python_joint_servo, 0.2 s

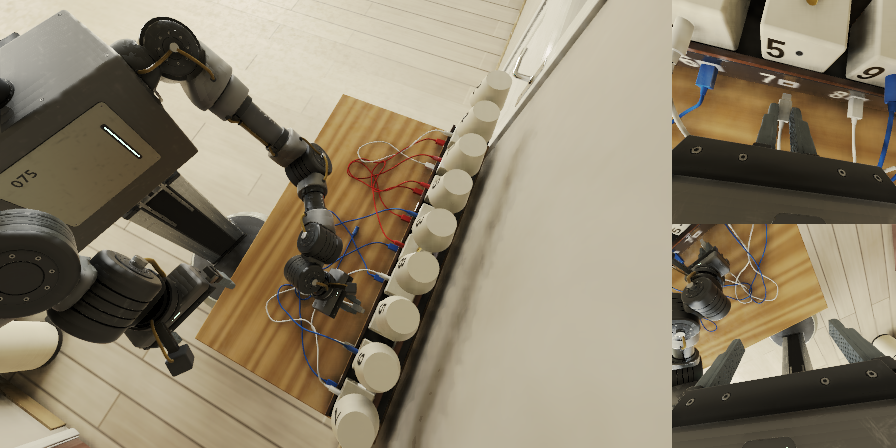R joints 124 6 -101 102 -75 32 -172, 456 -31 1210, 0 0 -100, 0 -100 0, 110. L joints 37 17 -43 90 -44 -82 -80, 629 169 886, 59 16 -79, 27 -96 0, 16. Torso joints 825. Camera 668 110 1728, -26 23 -94, 74 67 -4
right.servo_j([2.172, 0.097, -1.767, 1.783, -1.305, 0.556, -3.010])
right.gripper.move(0.110)
left.servo_j([0.642, 0.299, -0.757, 1.566, -0.776, -1.433, -1.396])
left.gripper.move(0.016)
torso.move(0.825)

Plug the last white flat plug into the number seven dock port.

left.servo_j([0.648, 0.300, -0.756, 1.558, -0.776, -1.426, -1.398])
left.gripper.move(0.000)
